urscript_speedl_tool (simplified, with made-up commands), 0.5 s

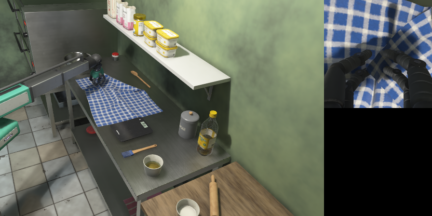R -393 1008 1766, -7 92 38, 74 -21 64, 19, tips 18 -18 147, 18 17 147, -18 18 147, -18 -17 147. Camera 1039, 5 56 83, 100 -9 0

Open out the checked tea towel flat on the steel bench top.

speedl(in_tool([0.003, 0.002, -0.010, 0.00, 0.00, 0.00]), a=5)
rq_move(215)
set_thumb([0.000, 0.000, 0.000])
set_index([0.000, 0.000, 0.000])
set_middle([0.000, 0.000, 0.000])
set_ring([0.000, 0.000, 0.000])
